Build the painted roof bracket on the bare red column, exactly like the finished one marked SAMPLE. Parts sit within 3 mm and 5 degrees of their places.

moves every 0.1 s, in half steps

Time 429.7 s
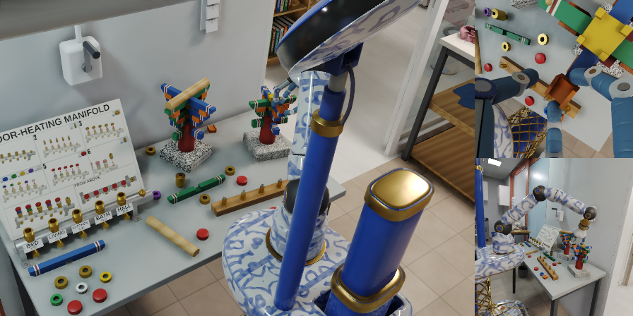C540 R560746614452586484581551530040t500473647i524514646m476514646e567667549

R504464497
R519464493
R536478489500504500500t500498500m499500500
R561504478501512498500
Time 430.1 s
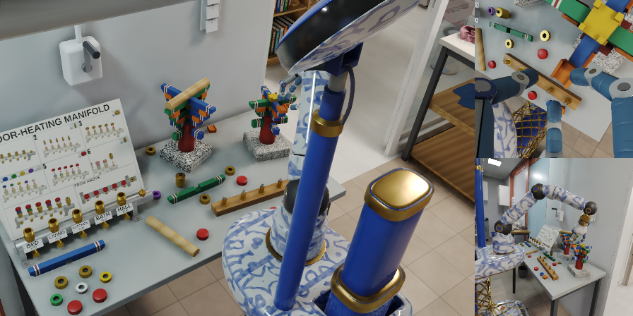C540 R565739612452586485582550528040t500472647i525514646m476514646e568665547

R579530464502524496500t500499500
R583556451501536494500
R578572439500544491500
R560582429499548488500
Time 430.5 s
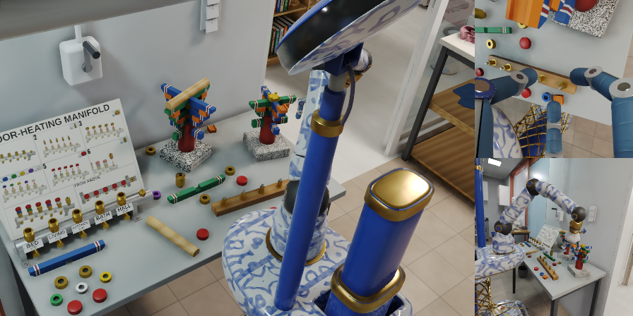C540 R582752601453588499588547505041t500471647i525514646m475514646e572660541

R543586423497552488500
R524590416497554488500
R510590414496552489500
R496592412494550488500
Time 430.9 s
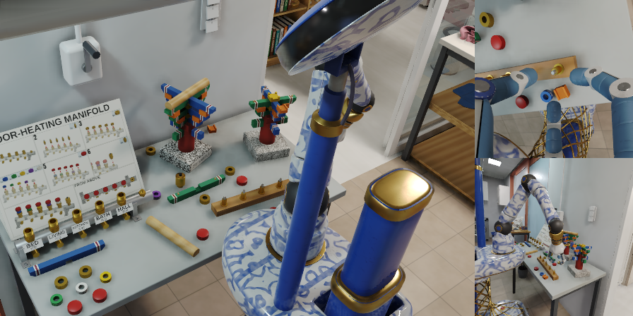C540 R587771584462592514586540470041t500471647i525514646m475514646e572655533

R485590415494546490500
R480584426494536493500
R481572442496526494500
R486554464497514496500
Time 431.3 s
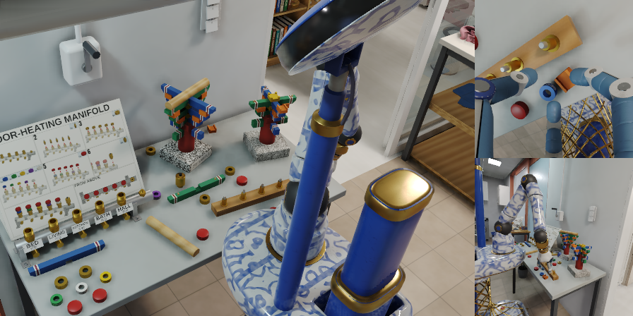C540 R583787570471594519578535448041t500471647i525514646m475514646e573655533

R493536481499506497500
R498520495
hold
hold
R500500500
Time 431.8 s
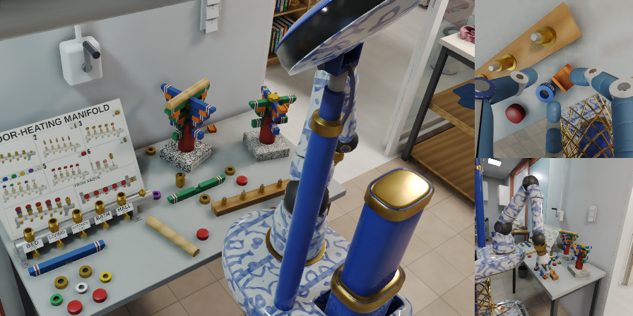C540 R583791568472594520578535447041t500471647i525514646m475514646e575657536

R500502500
R500512500
R499524502
R499532502
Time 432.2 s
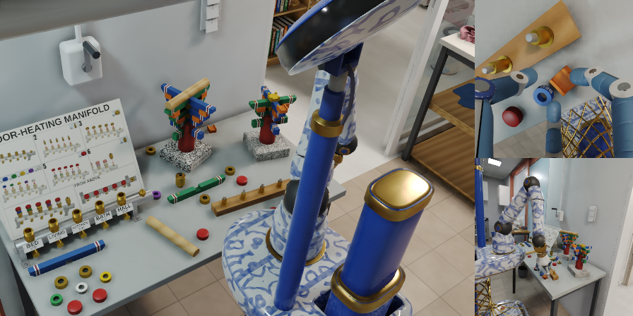C540 R582794568472594519578534448041t500471647i525514646m475514646e576659538

R499532502
R500526500
R501518498t500503500i498499500m502499500
R498512499t500508500i493496500m506496500
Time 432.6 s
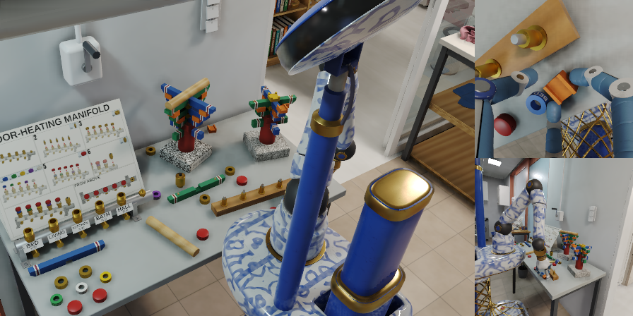C540 R582799568472594519578534448039t500473647i524514646m476514646e578662542

Rt500504500i498499500m502499500
R500504500t500503499i496498499m504498499
Rt500501499i496498499m504498499
Rt500503499i495497499m505497499
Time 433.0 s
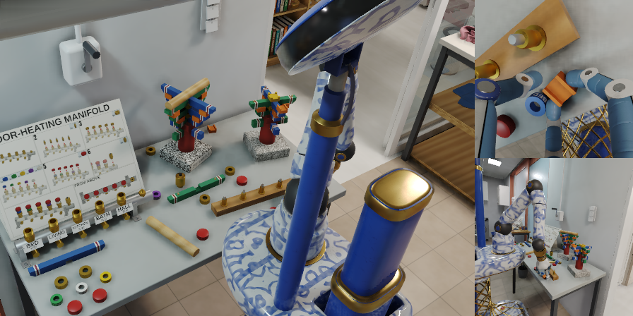C540 R582799568472594519578534448031t500477646i521511646m479512646e578663543

hold
hold
R500500500
R500494500
R500488500
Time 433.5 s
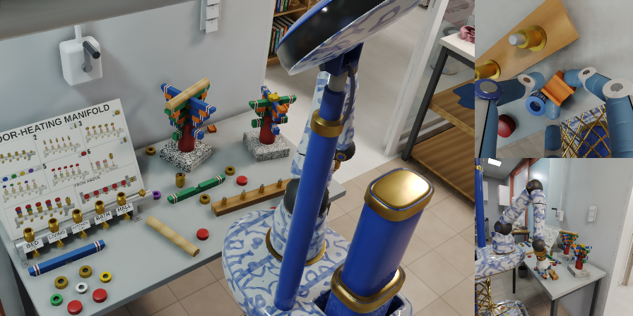C540 R582799569472594519578534448028t500480645i520510646m479510646e578663542

R500482500
R500476500
R501474498497500501500
R501476498
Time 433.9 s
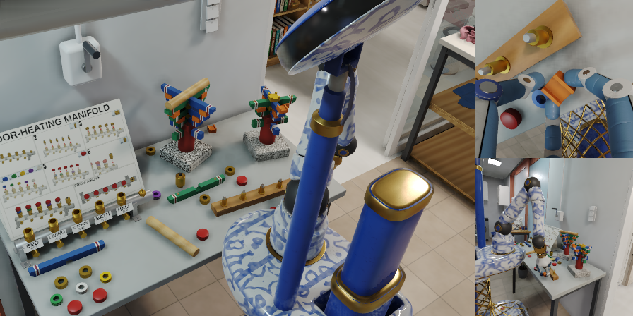C540 R582795568472594519578535448028t500480645i520510646m479510646e576659539

R500486500
hold
hold
hold
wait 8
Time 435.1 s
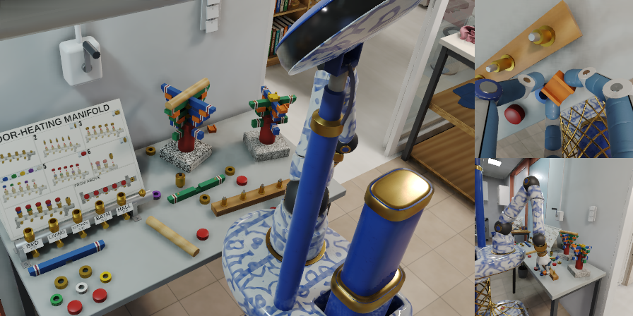C540 R582792568471594519578534447028t500480645i520510646m479510646e575658537

hold
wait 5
R500484504
R500464509
R504442524500502500500
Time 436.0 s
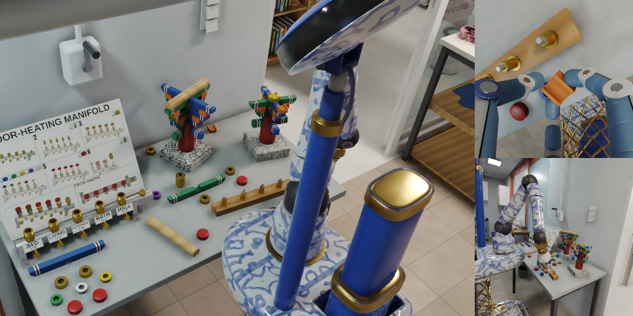C540 R583787570471594519578534447028t500480645i520510646m479510646e574656534

R506426543500506500500
R507416565500508500500
R506414580500512500500
R504418590498514499500
